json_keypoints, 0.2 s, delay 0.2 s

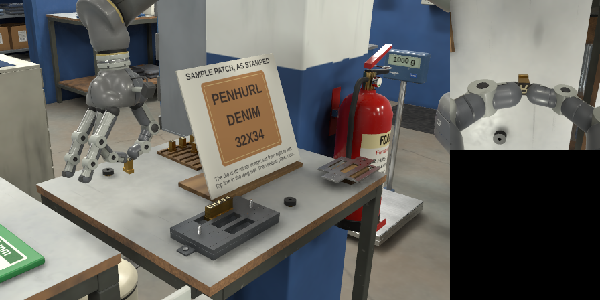R 712 -102 89, -11 9 -99, 60 80 1, 4, tips 0 -16 158, 30 110 169, 0 12 161, -30 110 168. Base. Camera 418 760 446, 11 -93 -35, -99 -12 1
{"arm": {"points": [725.6, -113.0, 207.9, 704.8, -111.8, 89.1, 719.4, -92.4, 89.2], "thumb": [0.0, -15.6, 158.4], "index": [30.3, 109.9, 168.6], "middle": [0.0, 11.9, 161.1], "ring": [-30.3, 109.6, 168.4]}, "base": [0.0, 0.0, 0.000]}

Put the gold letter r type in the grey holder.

{"arm": {"points": [654.0, -45.2, 216.9, 636.5, -43.6, 97.8, 648.3, -27.4, 97.9], "thumb": [0.0, -13.2, 156.8], "index": [30.3, 110.3, 168.2], "middle": [0.0, 7.6, 158.8], "ring": [-30.3, 110.2, 167.7]}, "base": [0.2, 0.0, 0.000]}
